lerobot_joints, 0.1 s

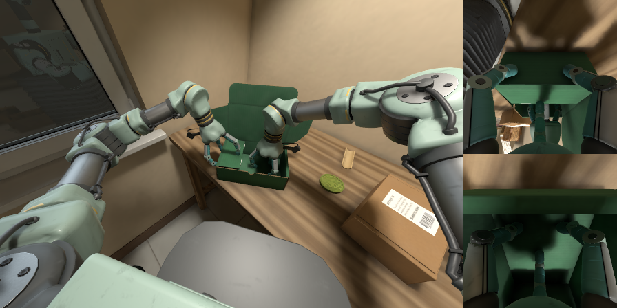R joints 108 1 -128 77 -79 71 66, 537 10 17, -1 0 -100, -91 42 1, 62, tips 0 -39 146, 34 20 147, -34 19 146. L joints 74 45 -64 102 -120 106 56, 506 174 74, 3 -38 -93, 82 54 -19, 86, tips 0 51 147, 44 -24 147, -46 -26 147. Torso joints 257. Base. Camera 103 25 496, 68 20 -70, 29 -96 0
{"right_j1.pos": 108.2, "right_j2.pos": 0.9, "right_j3.pos": -127.8, "right_j4.pos": 76.5, "right_j5.pos": -78.9, "right_j6.pos": 71.4, "right_j7.pos": 66.0, "right_grip.pos": 44, "right_thumb_x.pos": 0.0, "right_thumb_y.pos": -39.0, "right_thumb_z.pos": 146.1, "right_index_x.pos": 33.8, "right_index_y.pos": 19.9, "right_index_z.pos": 146.6, "right_middle_x.pos": -33.9, "right_middle_y.pos": 19.0, "right_middle_z.pos": 146.4, "left_j1.pos": 74.3, "left_j2.pos": 45.2, "left_j3.pos": -63.9, "left_j4.pos": 102.1, "left_j5.pos": -120.4, "left_j6.pos": 106.1, "left_j7.pos": 56.4, "left_grip.pos": 61, "left_thumb_x.pos": 0.0, "left_thumb_y.pos": 51.0, "left_thumb_z.pos": 146.6, "left_index_x.pos": 43.5, "left_index_y.pos": -23.9, "left_index_z.pos": 146.7, "left_middle_x.pos": -45.9, "left_middle_y.pos": -26.3, "left_middle_z.pos": 146.6, "t1.pos": 256.7, "forward.pos": 0.0, "left.pos": 0.0, "turn_left.pos": 0.0}

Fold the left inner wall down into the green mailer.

{"right_j1.pos": 107.8, "right_j2.pos": 1.1, "right_j3.pos": -127.9, "right_j4.pos": 76.9, "right_j5.pos": -79.2, "right_j6.pos": 70.6, "right_j7.pos": 66.6, "right_grip.pos": 45, "right_thumb_x.pos": 0.0, "right_thumb_y.pos": -39.1, "right_thumb_z.pos": 146.0, "right_index_x.pos": 34.6, "right_index_y.pos": 23.4, "right_index_z.pos": 147.7, "right_middle_x.pos": -33.6, "right_middle_y.pos": 20.0, "right_middle_z.pos": 146.8, "left_j1.pos": 76.7, "left_j2.pos": 43.5, "left_j3.pos": -67.6, "left_j4.pos": 102.1, "left_j5.pos": -123.8, "left_j6.pos": 108.5, "left_j7.pos": 57.4, "left_grip.pos": 32, "left_thumb_x.pos": 0.0, "left_thumb_y.pos": 35.7, "left_thumb_z.pos": 144.5, "left_index_x.pos": 23.7, "left_index_y.pos": -13.7, "left_index_z.pos": 142.6, "left_middle_x.pos": -24.6, "left_middle_y.pos": -14.2, "left_middle_z.pos": 143.1, "t1.pos": 256.5, "forward.pos": 0.0, "left.pos": 0.0, "turn_left.pos": 0.0}
